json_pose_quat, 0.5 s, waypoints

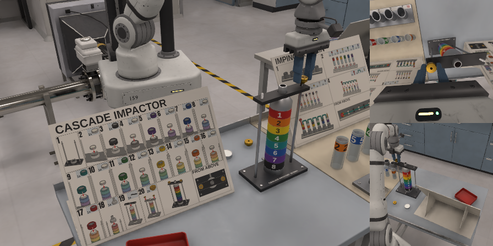R 537 358 291, 1 1 -100, 20 -98 -1, 27. Base. Camera 1304 -193 683, -83 24 -51, 30 95 -3
{"arm": {"position": [0.537, 0.358, 0.291], "rotation": [0.003, -0.995, -0.099, -0.005], "gripper": 0.027}, "base": [0.000, 0.000, 0.000]}

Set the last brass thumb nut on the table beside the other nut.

{"arm": {"position": [0.537, 0.358, 0.290], "rotation": [0.003, -0.801, -0.599, -0.006], "gripper": 0.000}}
